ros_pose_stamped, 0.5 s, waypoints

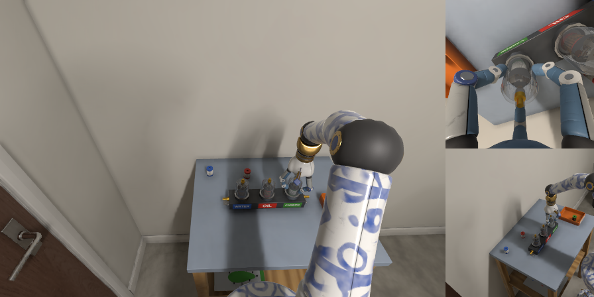R 544 -142 103, 0 1 -100, 84 54 1, 44, tips 0 -29 146, 26 14 146, -26 16 146. Base. Camera 24 149 749, 76 -2 -65, -3 -100 0
pose: {position: {x: 0.5445, y: -0.1422, z: 0.1029}, orientation: {x: -0.480, y: -0.877, z: -0.005, w: 0.000}}
gripper: {position: 0.0435}
thumb: {thumb_x: 0.0000, thumb_y: -0.0294, thumb_z: 0.1456}
index: {index_x: 0.0256, index_y: 0.0143, index_z: 0.1457}
middle: {middle_x: -0.0260, middle_y: 0.0161, middle_z: 0.1457}
base: {forward: 0.0000, left: 0.0000, turn_left: 0.000}

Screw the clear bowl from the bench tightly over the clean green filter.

pose: {position: {x: 0.5440, y: -0.1441, z: 0.1014}, orientation: {x: -0.881, y: -0.473, z: -0.001, w: 0.005}}
gripper: {position: 0.0289}
thumb: {thumb_x: 0.0000, thumb_y: -0.0038, thumb_z: 0.1340}
index: {index_x: -0.0051, index_y: -0.0021, index_z: 0.1287}
middle: {middle_x: 0.0034, middle_y: -0.0060, middle_z: 0.1276}
base: {forward: 0.0000, left: -0.0001, turn_left: 0.000}
